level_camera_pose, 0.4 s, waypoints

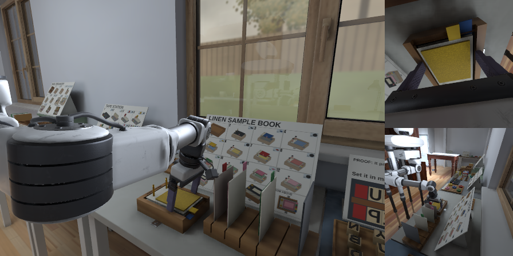R -30 336 564, -18 97 13, -57 0 -82, 107. Base. Camera 392, 0 21 98, 100 1 0
R493584391482597513443500418107 B500500500

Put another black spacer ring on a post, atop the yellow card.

R491576392483598513441500419067
